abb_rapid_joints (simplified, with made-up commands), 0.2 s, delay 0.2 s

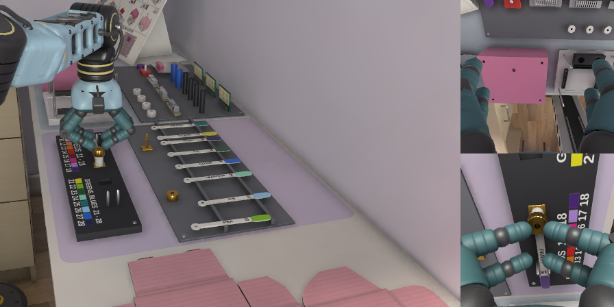R joints 51 60 -71 124 66 -88 -112, 370 -204 814, 0 0 -100, -99 11 0, 10, tips 19 -12 109, 19 13 109, -19 13 109, -19 -13 109. L joints 106 51 -95 94 -80 97 -47, 498 247 1023, 0 0 -100, 0 -100 0, 112, tips 19 66 131, 19 -66 131, -19 -66 131, -19 66 131. Torso joints 664. Base. Camera 243 -1046 1216, 38 82 -43, 92 -38 8
T_ROB_R: MoveAbsJ [51.2,59.7,-71.2,124.2,65.7,-87.9,-111.7], v10, fine, tool0;
T_ROB_R: g_MoveTo 9.6;
T_ROB_R: Set_thumb [18.6,-12.4,108.8];
T_ROB_R: Set_index [18.6,13.4,109.2];
T_ROB_R: Set_middle [-18.6,13.0,108.5];
T_ROB_R: Set_ring [-18.6,-12.8,108.8];
T_ROB_L: MoveAbsJ [105.8,51.3,-94.6,94.1,-79.6,97.0,-46.8], v10, fine, tool0;
T_ROB_L: g_MoveTo 111.7;
T_ROB_L: Set_thumb [18.6,66.1,131.0];
T_ROB_L: Set_index [18.6,-66.1,131.0];
T_ROB_L: Set_middle [-18.6,-66.1,131.0];
T_ROB_L: Set_ring [-18.6,66.1,131.0];
Set_torso [663.8];
Set_base [0.0,0.0,0.0];

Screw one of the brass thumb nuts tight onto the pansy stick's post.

T_ROB_R: MoveAbsJ [51.3,59.9,-71.3,124.4,65.7,-87.7,-114.4], v10, fine, tool0;
T_ROB_R: g_MoveTo 10.7;
T_ROB_R: Set_thumb [18.6,-12.6,109.3];
T_ROB_R: Set_index [18.6,15.3,109.1];
T_ROB_R: Set_middle [-18.6,6.5,109.5];
T_ROB_R: Set_ring [-18.6,-4.6,109.8];
Set_base [0.0,-0.1,0.0];
